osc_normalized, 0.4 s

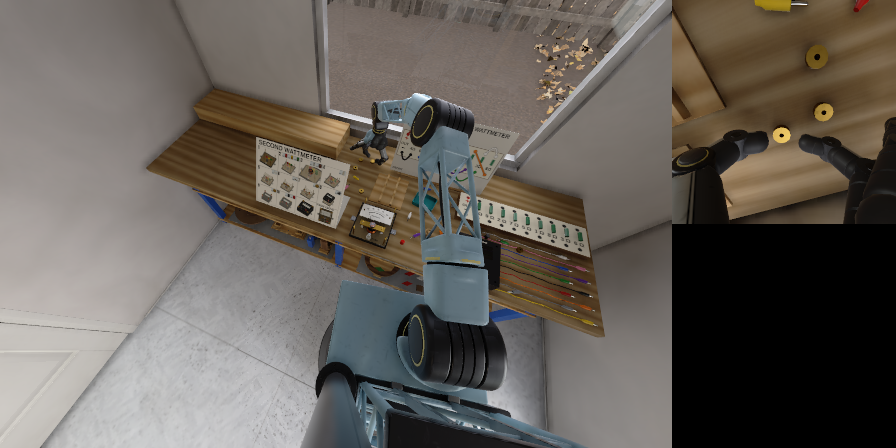R 925 200 785, 0 2 -100, 55 84 2, 36, tips 0 -31 158, 30 125 156, 0 28 160, -30 125 156. Base. Camera 5 217 1663, 48 10 -87, 20 -98 0

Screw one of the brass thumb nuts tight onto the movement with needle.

[0.003, 0.000, -0.006, 0.000, 0.000, 0.000, 0.53, 0.000, 0.000, 0.000, 0.000, 0.000, 0.000, 0.000, 0.000, 0.000, 0.000, 0.000, 0.000, 0.000, 0.000, 0.000]
